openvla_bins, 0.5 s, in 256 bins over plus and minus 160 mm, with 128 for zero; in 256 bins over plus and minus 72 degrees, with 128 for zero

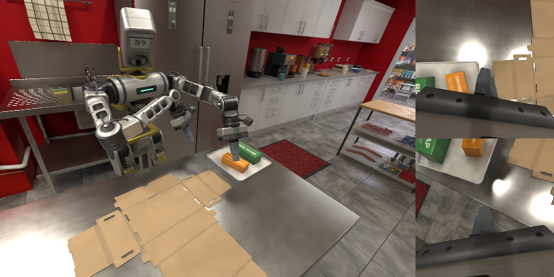R -78 4 892, 37 87 33, -32 45 -83, 0. L 109 75 745, 14 99 6, -90 15 -41, 0. Base. Camera 1495, 8 -87 -49

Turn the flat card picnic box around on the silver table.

127 128 127 128 128 128 0 128 129 127 128 129 128 1 178 122 102
